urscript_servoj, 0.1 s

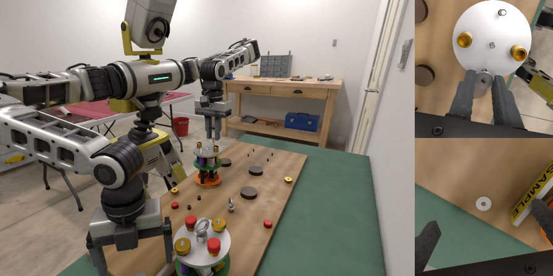R joints 99 71 -116 94 -89 72 -114, 424 -414 62, 0 -1 -100, 69 73 0, 110. L joints 107 13 -101 108 -76 78 5, 344 -11 171, 0 0 -100, -100 -6 0, 21. Torso joints 375. Base. Camera 704 -578 424, -52 77 -36, 83 55 -2
servoj([1.7268, 1.2447, -2.0258, 1.6489, -1.5484, 1.2634, -1.9926]) # right
rq_move(1) # right
servoj([1.8711, 0.2339, -1.7649, 1.8864, -1.3273, 1.3691, 0.0911]) # left
rq_move(207) # left
set_torso([0.375])
set_base([0.000, 0.000, 0.0000])

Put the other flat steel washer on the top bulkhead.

servoj([1.8581, 0.2319, -1.7776, 1.8885, -1.3451, 1.3565, 0.0956]) # left
rq_move(255) # left
set_base([0.000, 0.000, 0.0001])
